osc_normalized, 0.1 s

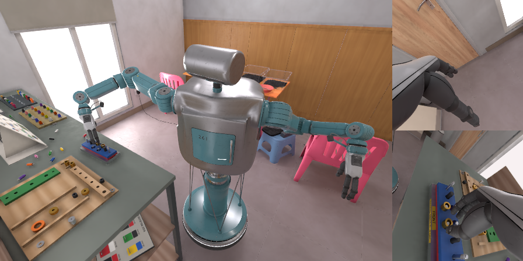R 230 -613 73, 3 0 -100, 73 68 2, 26, tips 15 26 125, 25 66 125, 6 68 126. L 145 540 50, 0 0 -100, -100 0 0, 96, tips 15 12 123, 21 -106 124, 4 -106 125. Base. Camera 832 165 676, -78 -28 -56, -33 94 -1

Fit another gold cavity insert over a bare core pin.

[0.099, -0.036, 0.046, 0.004, 0.012, -0.045, 0.26, 0.000, 0.000, 0.000, 0.000, 0.000, 0.000, 0.000, 0.000, 0.000, 0.000, 0.000, 0.000, 0.000, 0.000, 0.000, -1.00, 0.000, 0.000, 0.000, 0.000, 0.000, 0.000, 0.000, 0.000, 0.000, 0.000, 0.000, 0.000]
